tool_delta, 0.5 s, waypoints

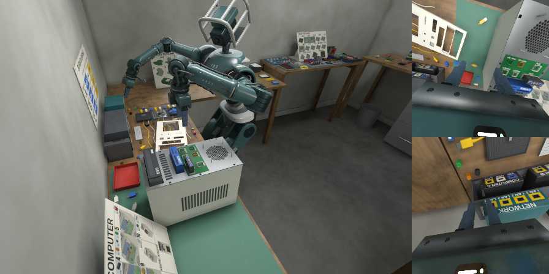R -526 609 1257, -38 91 -15, 38 0 -93, 26. L -86 433 689, 0 100 0, 37 0 -93, 64. Base. Camera 759, 1 60 80, 100 -2 0

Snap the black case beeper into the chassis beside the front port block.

R553503620500500500500 L500500500 B500500500
